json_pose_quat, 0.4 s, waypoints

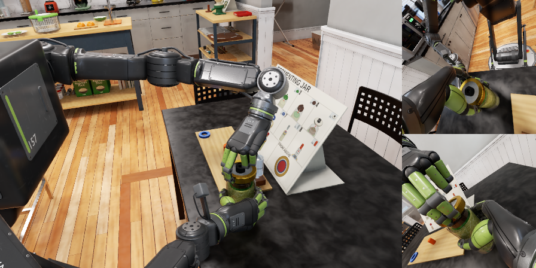R 520 19 90, 17 95 -27, 98 -18 0, 69, tips 15 6 124, 21 89 126, 4 90 126, -13 91 122, -28 87 109. L 521 20 165, 0 -1 -100, 78 63 0, 69, tips 15 -5 125, 24 -89 126, 7 -89 125, -10 -43 56, -22 -42 51. Base. Camera 390 -559 610, 6 87 -50, 99 -11 -7
{"right": {"position": [0.520, 0.019, 0.090], "rotation": [0.388, -0.611, -0.512, -0.462], "gripper": 0.069, "thumb": [0.015, 0.006, 0.124], "index": [0.021, 0.089, 0.126], "middle": [0.004, 0.090, 0.126], "ring": [-0.013, 0.091, 0.122], "little": [-0.028, 0.087, 0.109]}, "left": {"position": [0.521, 0.020, 0.165], "rotation": [0.002, 0.429, 0.903, -0.002], "gripper": 0.069, "thumb": [0.015, -0.005, 0.125], "index": [0.024, -0.089, 0.126], "middle": [0.007, -0.089, 0.125], "ring": [-0.010, -0.043, 0.056], "little": [-0.022, -0.042, 0.051]}, "base": [0.000, 0.000, 0.000]}

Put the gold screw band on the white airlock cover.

{"right": {"rotation": [0.390, -0.612, -0.511, -0.461], "gripper": 0.055, "thumb": [0.017, 0.034, 0.121], "index": [0.020, 0.077, 0.126], "middle": [0.003, 0.081, 0.125], "ring": [-0.012, 0.086, 0.122], "little": [-0.028, 0.088, 0.109]}, "left": {"position": [0.519, 0.020, 0.163], "rotation": [0.001, 0.425, 0.905, 0.000], "gripper": 0.082, "thumb": [0.015, 0.003, 0.125], "index": [0.024, -0.097, 0.126], "middle": [0.006, -0.098, 0.125], "ring": [-0.010, -0.043, 0.057]}}
